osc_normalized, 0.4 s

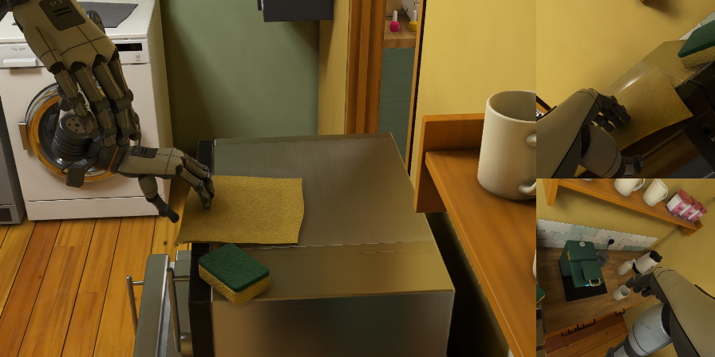R 436 43 327, 0 0 -100, 100 0 0, 96, tips 15 -12 123, 21 106 124, 4 106 125, -13 107 122, -28 104 102. L 276 298 5, 36 29 -89, -68 -57 -46, 48, tips 15 -16 125, 21 -79 125, 4 -78 126, -12 -79 122, -27 -81 109. Camera 1088 -380 700, -58 63 -52, 74 67 -2

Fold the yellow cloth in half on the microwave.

[0.000, 0.000, 0.000, 0.000, 0.000, 0.000, -1.00, 0.000, 0.000, 0.000, 0.000, 0.000, 0.000, 0.000, 0.000, 0.000, 0.000, 0.000, 0.000, 0.000, 0.000, 0.000, -0.026, -0.031, -0.069, 0.275, -0.309, 0.061, 0.01, 0.000, 0.000, 0.000, 0.000, 0.000, 0.000, -0.001, -0.007, -0.001, 0.000, 0.000, 0.000, 0.000, 0.000, 0.000]
